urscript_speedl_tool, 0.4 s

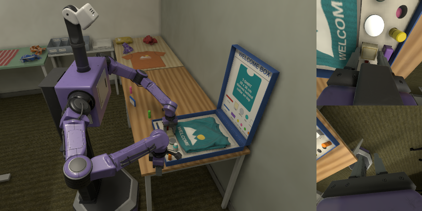R 2 854 631, 0 100 0, -10 0 -99, 30. L 73 1000 1049, 0 100 0, -97 0 -24, 53. Base. Camera 1056, 0 59 80, 100 0 0

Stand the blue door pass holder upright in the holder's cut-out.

speedl(in_tool([0.000, 0.000, 0.000, 0.00, 0.00, 0.00]), a=5) # right
rq_move(174) # right
speedl(in_tool([-0.016, 0.006, -0.097, 0.00, 0.00, 0.00]), a=5) # left
rq_move(112) # left
set_base([0.000, 0.000, 0.000])
